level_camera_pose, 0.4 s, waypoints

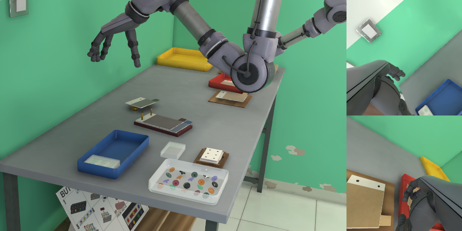R 356 553 1964, 1 100 0, -70 0 72, 15, tips 16 25 109, 23 67 110, 5 43 74, -11 40 66, -27 37 59. L -130 309 1226, 0 100 0, 91 0 -42, 96, tips 15 12 123, 26 -105 124, 5 -106 125, -16 -106 122, -40 -102 103. Base. Camera 626, 2 35 94, 100 -6 0
R589638741501600500430500572015t500500500i500500500m500500500r500500500l500500500 L468577557500600500591500458096t500500500i500500500m500500500r500500500l500500500 B500500500

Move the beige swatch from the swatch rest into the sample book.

R589640737500600501413500549015
